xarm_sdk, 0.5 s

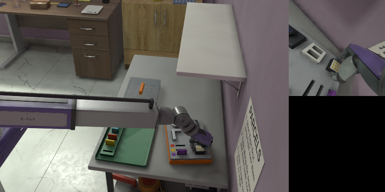R 872 259 50, -1 0 -100, 99 17 -1, 18, tips 15 17 122, 15 67 123, 7 32 70, -8 29 64, -17 31 56. Base. Camera 752 -658 997, -12 80 -59, 99 15 0
arm.set_servo_cartesian([872.4, 258.8, 49.9, -179.5, 0.0, 99.6])
arm.set_gripper_position(164)
arm.move_thumb(15.2, 16.6, 121.9)
arm.move_index(15.0, 67.0, 122.8)
arm.move_middle(6.9, 32.1, 69.6)
arm.move_ring(-7.8, 28.6, 64.4)
arm.move_little(-16.7, 30.5, 56.2)
base.move(0.0, 0.0, 0.0)

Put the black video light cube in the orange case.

arm.set_servo_cartesian([872.5, 258.8, 50.9, -179.5, 0.0, 99.6])
arm.set_gripper_position(208)
arm.move_thumb(15.2, 12.8, 122.2)
arm.move_index(15.0, 70.9, 123.0)
arm.move_middle(6.9, 32.0, 69.3)
arm.move_ring(-7.7, 28.6, 63.6)
arm.move_little(-16.3, 30.5, 57.5)
base.move(0.0, -0.1, 0.0)
